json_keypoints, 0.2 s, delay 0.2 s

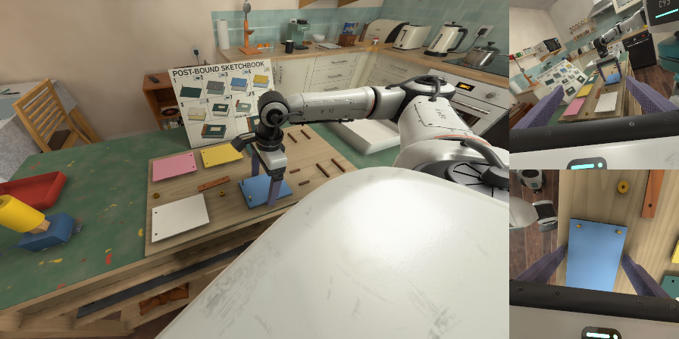R 352 -314 32, 2 5 -100, 92 -39 0, 117. L 439 196 251, -4 -100 -7, -96 6 -27, 128. Base. Head -45 46. Camera 127 -57 463, 49 -49 -72, -70 -71 0
{"right": {"points": [349.3, -320.0, 151.4, 288.5, -287.4, 31.7, 414.6, -340.7, 31.4]}, "left": {"points": [444.5, 315.2, 259.4, 368.2, 200.1, 230.9, 510.3, 191.0, 271.3]}, "base": [0.0, 0.0, 0.000], "head": [-0.779, 0.804]}

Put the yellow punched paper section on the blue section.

{"right": {"points": [351.2, -320.7, 175.4, 290.5, -287.9, 55.8, 416.5, -341.2, 55.4]}, "left": {"points": [444.1, 315.2, 259.5, 368.1, 199.9, 231.0, 510.2, 191.2, 271.3]}, "head": [-0.776, 0.804]}
